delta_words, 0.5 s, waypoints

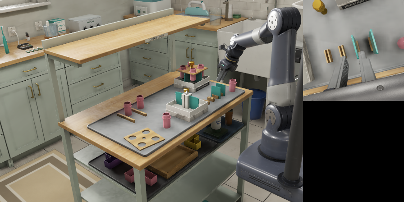R 321 634 1589, -31 91 29, 69 0 73, 22. Base. Camera 761, -2 42 91, 100 5 0

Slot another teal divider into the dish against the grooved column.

R left 17 down 65 away 21 tipaway 0 B500500500
